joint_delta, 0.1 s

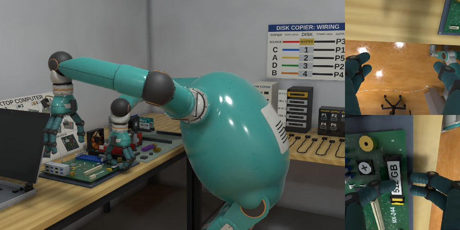R joints 125 -2 -81 74 -92 86 108, 347 236 18, 10 -2 -100, -99 10 -10, 21, tips 0 -19 129, 12 19 131, -12 19 131. L joints 114 130 -77 103 -71 100 -94, 323 560 198, 0 0 -100, -9 -100 0, 108, tips 0 63 146, 12 -62 146, -12 -62 146. Torso joints 377. Base. Camera -416 1470 500, 39 -90 -19, -92 -40 -1

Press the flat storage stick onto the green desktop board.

R495498497495501498495507t500493506i500499500m500500500 L500499499498500500499501t500500500i500500500m500500500 B500500500
